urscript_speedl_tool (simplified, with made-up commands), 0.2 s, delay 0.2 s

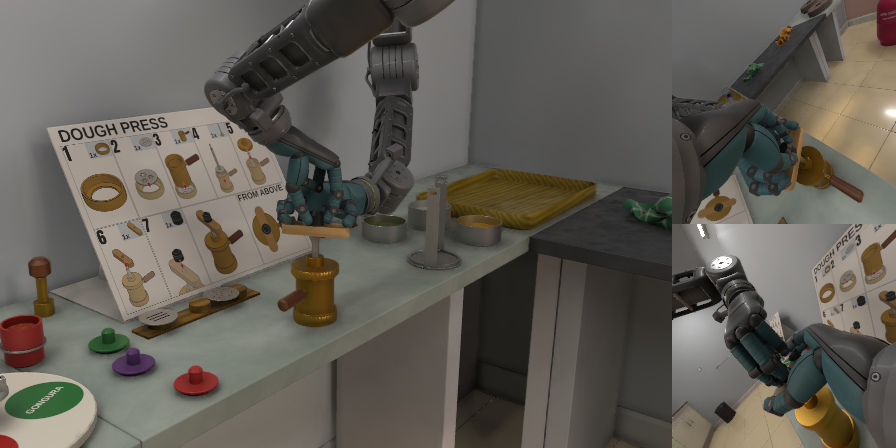R -25 294 1046, -8 18 -98, -99 -16 5, 72, tips 18 4 124, 24 90 126, 6 90 125, -10 40 66. L -30 288 1045, 1 100 2, -90 2 -43, 13, tips 21 -32 124, 24 -63 126, 5 -59 124, -10 -43 56. Base. Camera 1215, 0 28 96, 100 -1 0

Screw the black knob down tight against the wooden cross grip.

right: speedl(in_tool([0.000, 0.000, 0.000, 0.00, 0.00, 0.00]), a=5)
right: rq_move(64)
right: set_thumb([0.000, 0.000, 0.000])
right: set_index([0.000, 0.000, 0.000])
right: set_middle([0.000, 0.000, 0.000])
right: set_ring([0.000, 0.000, 0.000])
left: speedl(in_tool([0.000, 0.000, 0.000, 0.00, 0.00, 0.00]), a=5)
left: rq_move(196)
left: set_thumb([0.000, 0.020, 0.000])
left: set_index([0.001, -0.022, 0.000])
left: set_middle([0.001, -0.021, 0.000])
left: set_ring([0.000, 0.000, 0.000])
set_base([0.000, 0.000, 0.00])
